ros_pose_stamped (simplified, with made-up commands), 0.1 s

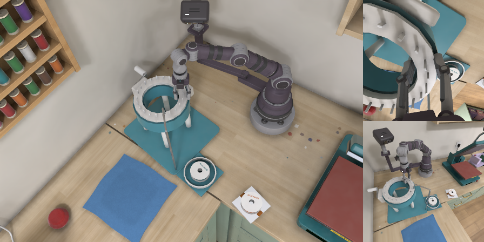R 229 -250 221, 5 -1 -100, -57 82 -4, 30. Camera 727 229 1176, -37 -37 -85, -60 80 -9
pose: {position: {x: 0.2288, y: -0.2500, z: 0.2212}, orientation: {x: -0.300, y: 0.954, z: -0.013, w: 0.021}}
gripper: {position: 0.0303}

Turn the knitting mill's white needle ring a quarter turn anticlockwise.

pose: {position: {x: 0.2128, y: -0.2644, z: 0.2202}, orientation: {x: -0.426, y: 0.904, z: -0.023, w: -0.006}}
gripper: {position: 0.0256}
